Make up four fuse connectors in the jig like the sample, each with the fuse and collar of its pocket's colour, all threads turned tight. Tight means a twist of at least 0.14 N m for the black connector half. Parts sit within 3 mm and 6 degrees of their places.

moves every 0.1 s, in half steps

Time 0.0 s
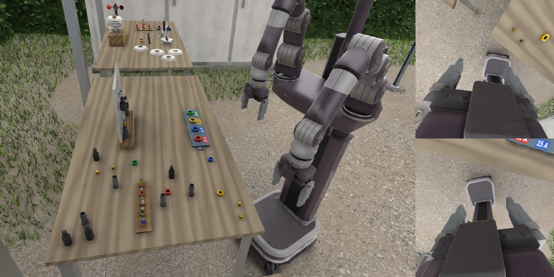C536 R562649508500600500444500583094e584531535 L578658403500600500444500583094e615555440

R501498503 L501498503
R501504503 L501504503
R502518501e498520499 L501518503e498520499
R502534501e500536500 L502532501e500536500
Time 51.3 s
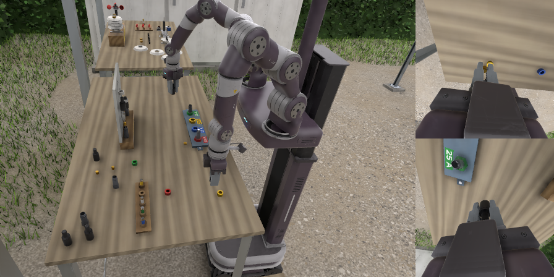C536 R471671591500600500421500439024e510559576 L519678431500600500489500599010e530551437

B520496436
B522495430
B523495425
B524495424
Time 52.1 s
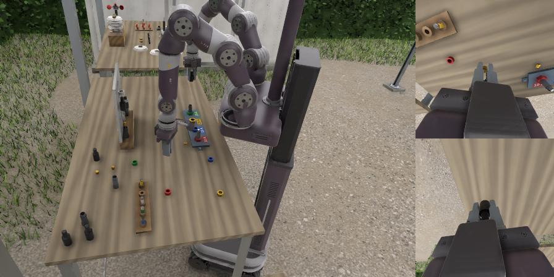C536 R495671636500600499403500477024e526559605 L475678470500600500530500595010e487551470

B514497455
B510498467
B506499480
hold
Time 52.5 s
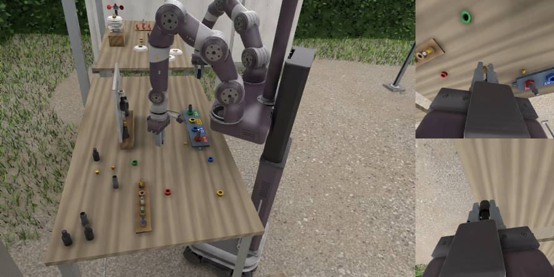C536 R504671645500600499401500487024e531559611 L466677482500600500540500592010e479551481

hold
hold
hold
hold
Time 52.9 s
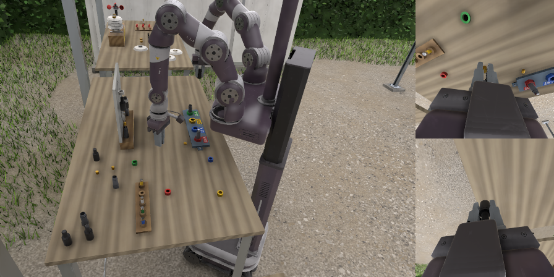C536 R505671645500600500401500487024e531559611 L467678482500600500540500592010e479551481

hold
hold
hold
L507498516
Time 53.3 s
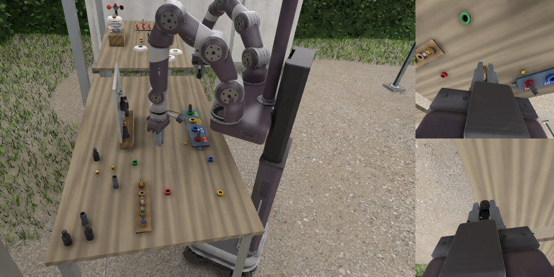C536 R504671645500600499401500487024e531559611 L466678482500600500540500592010e479551481

L513498538
L520500562
L527500580
L533498595
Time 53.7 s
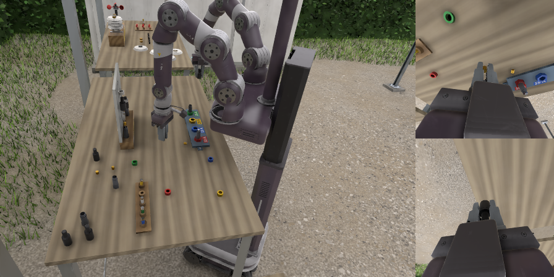C536 R504671645500600500401500487024e531559611 L470678494500600500540500592010e481551491

L535498603e533502583
L535498608e541504581
Re499502502 L534498610e547506575
L536498609e541504572
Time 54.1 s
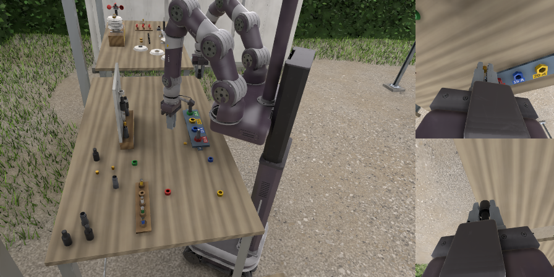C536 R504671645500600500401500487024e531559611 L477677517499600499540501592010e489552508

L537500607e536506569
L536500609e537510563
L535500608
L536498606
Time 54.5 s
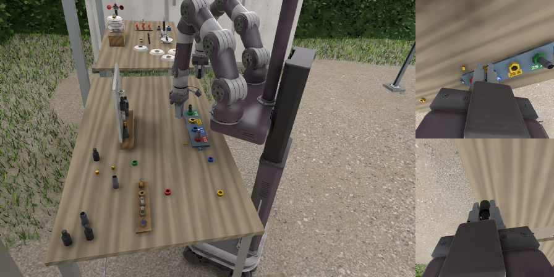C536 R504671645500600499401500487024e531559612 L484678540499600498540502591010e498554522

L535498608
L536498606504500498500
L534498605
L530502596
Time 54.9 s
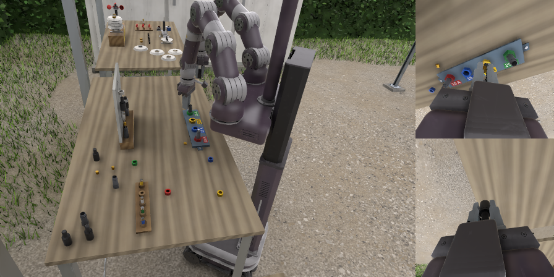C536 R505671645500600499401500487024e531559611 L491678563500600499540501592010e505559533

L528504583
L521506563
L514508543
L508508526
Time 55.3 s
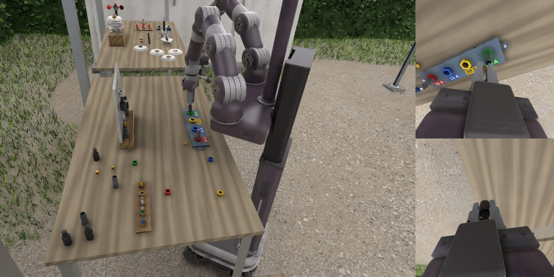C536 R505671645500600499401500487024e531559611 L495680578500600500540500592010e509565540

L505506512
hold
L501500498
hold
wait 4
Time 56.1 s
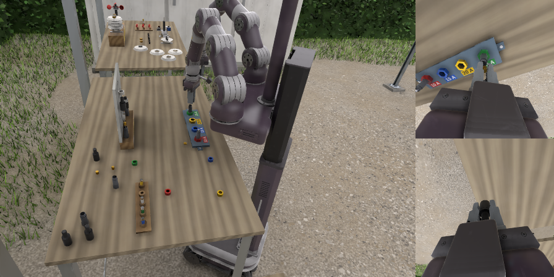C536 R505671645500600499401500487024e531559611 L496681579500600500540500592010e509566541

L500500493
hold
hold
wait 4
L499500497
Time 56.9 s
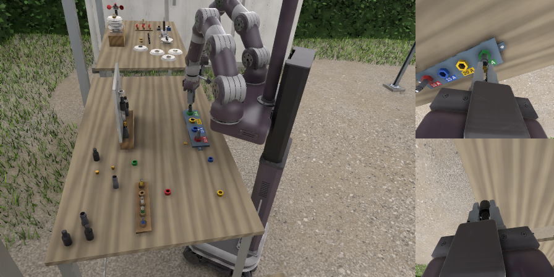C536 R505671645500600499401500487024e531559611 L496681579500600500540500592010e509566541

L497504498
L496506500
L498508499
L499510497
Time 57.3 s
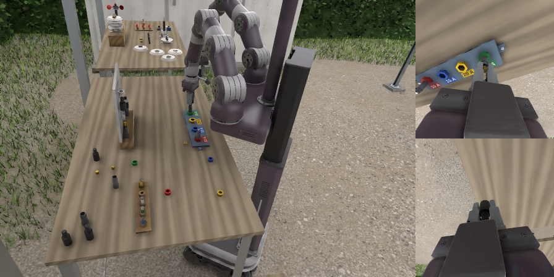C536 R504671645500600499401500487024e531559611 L495682579500600500540500592010e508567541

L499512497
hold
L501500498
hold
hold
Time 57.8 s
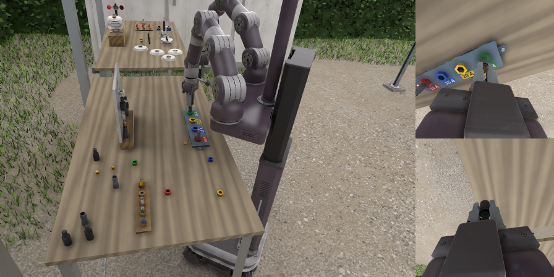C536 R505671645500600499401500487024e531559611 L494684579500600500540500592010e508568542

L501498498500500500517
L502496497
L500482488
L497468477502500501505
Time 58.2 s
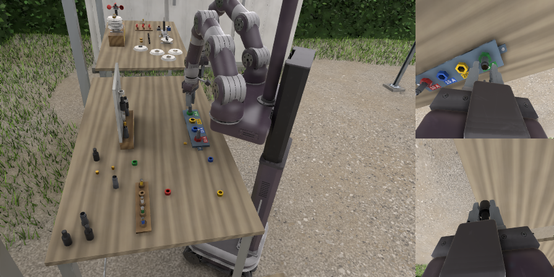C536 R504671645500600499401500487024e531559611 L494683578500600500540500592027e508567541

L490466450
L485472422
L481482401
L478492390
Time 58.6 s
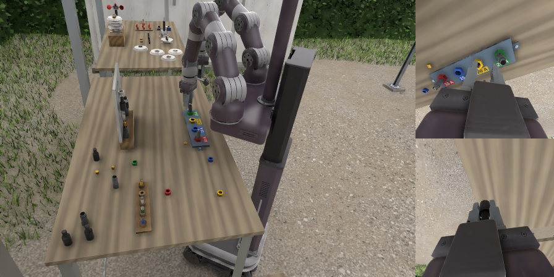C536 R505671645500600499401500487024e531559611 L491677564500600501540499592032e506558532

L479500384497500501500
L479504384
L479504384
L477504383
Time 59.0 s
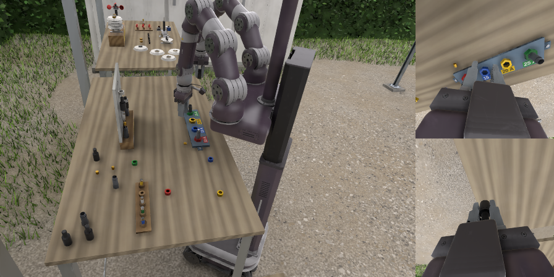C536 R505671645500600499401500487024e531559612 L487677540500600501540499592032e499553522

L477504383
L476504385
L477504383e450496439
L477502383e450498430
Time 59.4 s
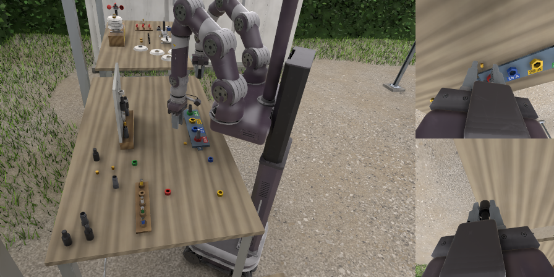C536 R505671645500600499401500487024e531559612 L482679516499600501540500592032e490552509

L476502385e457500415
L474500386e467502405
L475500384e472502401
L476502382e477504399
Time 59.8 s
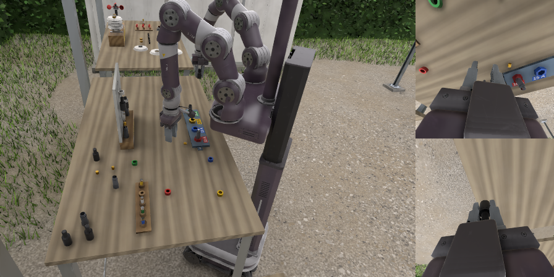C536 R504671645500600499401500487024e531559612 L477679492500600501540499591032e481552490

L477504383497500501500e486506400
L476502385e497506401
L475502387e506506406
L476500389
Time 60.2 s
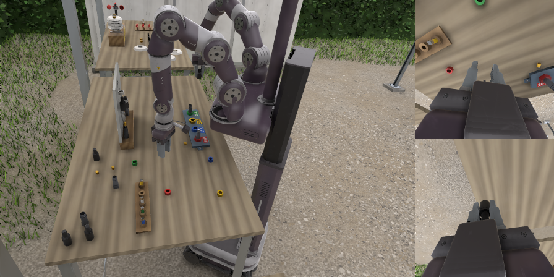C536 R504671645500600499401500487024e531559612 L472681468500600501540499591032e478553468

L479496409
L482494434
L485494450
L488496454497500501500
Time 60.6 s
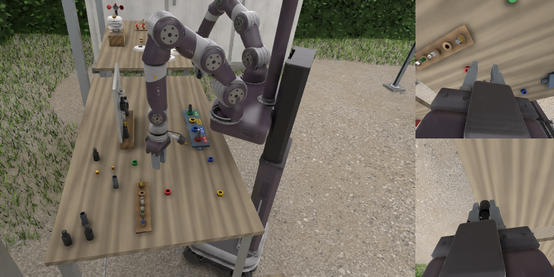C536 R504671645500600500401500487024e531559612 L469681453500600501540500591032e477554455

L489496452
L484496431500500500500
L479498405
L476500389
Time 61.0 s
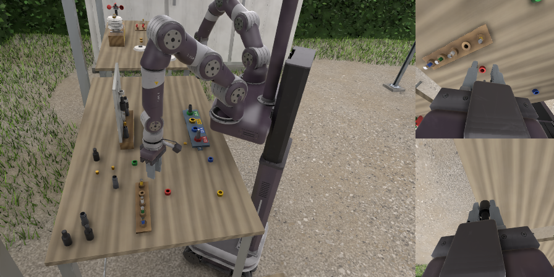C536 R504671645500600499401500487024e531559612 L466681439500600500540500591032e479555446

L477502383
L481506392
L484508408
L488508429
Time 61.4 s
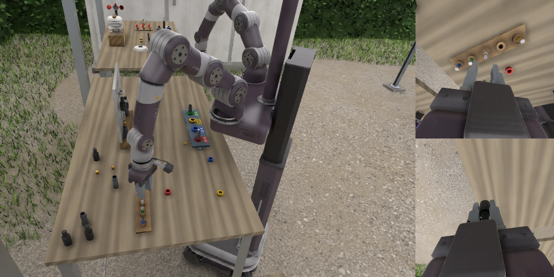C536 R504671645500600500401500487024e531559612 L461683416500600501540499591032e482561434

L492508449
L496510470
L500508484
L501504494
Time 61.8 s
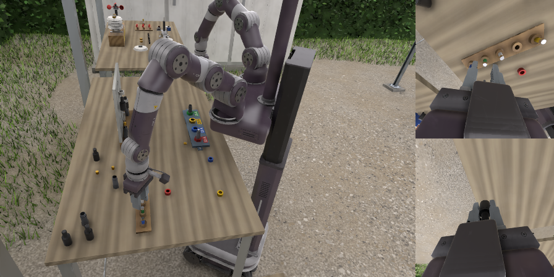C536 R504671645500600500401500487024e531559612 L460685408500600501540500591032e483565430

hold
L503500499
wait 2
L502498501
hold
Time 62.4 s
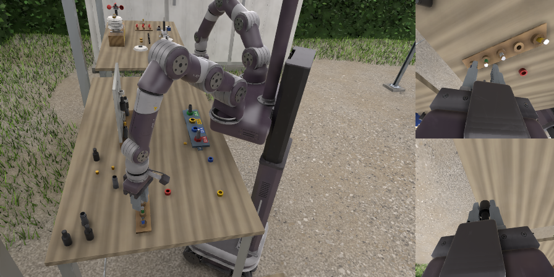C536 R504671645500600500401500487024e531559612 L460685408500600500540500591032e482565430

hold
L503498502
L504498505
hold
hold
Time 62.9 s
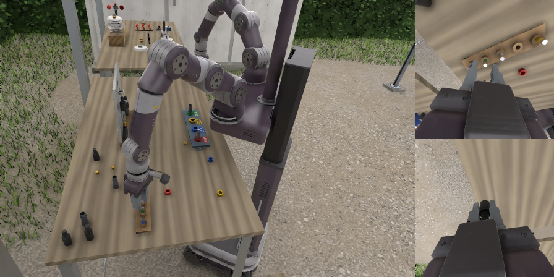C536 R504671645500600500401500487024e531559612 L460685409500600500540500591032e482565430

hold
L506512501
L510526503
L507534504
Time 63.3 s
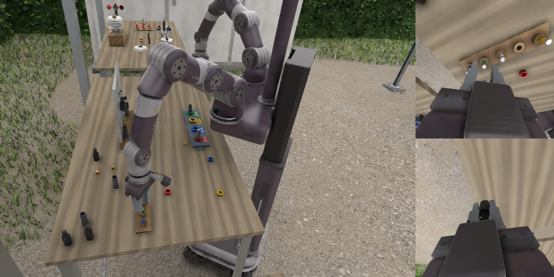C536 R504671645500600500401500487024e531559612 L461689409500600500540500591032e482567429

L503534502
L503522499
L503508499
hold
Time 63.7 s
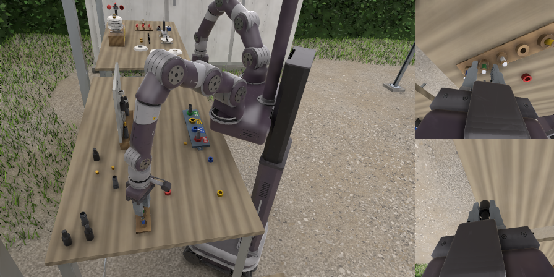C536 R504671645500600500401500487024e531559612 L461694409500600500540500591032e480571428

hold
L502498501500500500468
L502498501
hold
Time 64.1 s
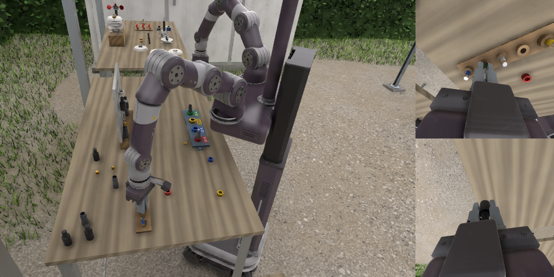C536 R504671645500600500401500487024e531559612 L461694409500600500540500591009e480571428

hold
L502494501
L503480502
L504460500
L503436499
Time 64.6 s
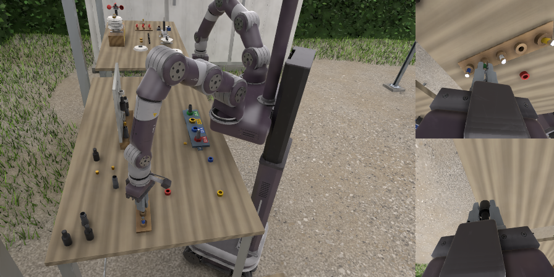C536 R504671645500600500401500487024e531559612 L461690409500600500540500591009e481568429

L501418505
L505414528
L507422555
L509446584
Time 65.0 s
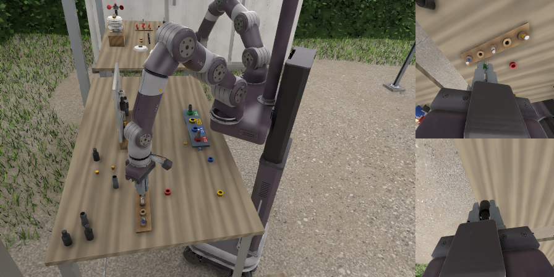C536 R504671645500600500401500487024e531559612 L461673415499600500540501591009e487554438

L513472602
L513490609
L513498609
L515500610
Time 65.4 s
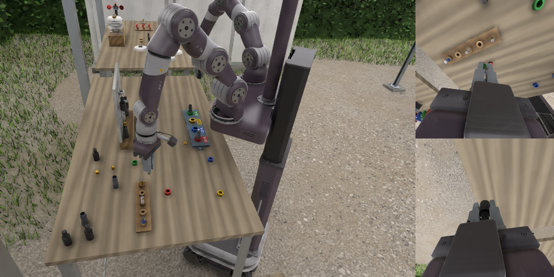C536 R504671645500600500401500487024e531559612 L464669437500600499540501591009e486547451

L517502611
Re499500502 L518502609e496494567
L518502609
L519502610
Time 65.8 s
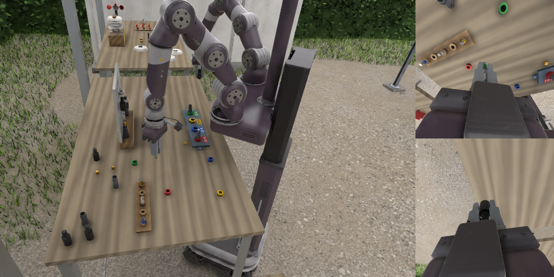C536 R504671645500600500401500487024e531559612 L467670460500600499540501591009e485545465

L519502610
L519502610
L521502611
L522502610
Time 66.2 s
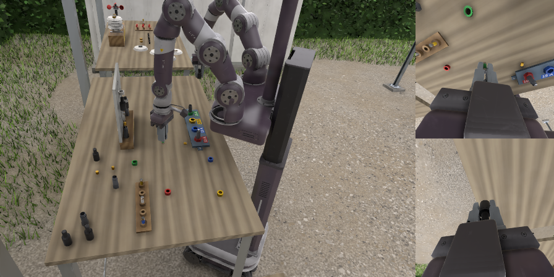C536 R504671645500600500401500487024e531559612 L471670483500600499540501591009e485544482

L524502611
L525504609
L527504610
L528504611
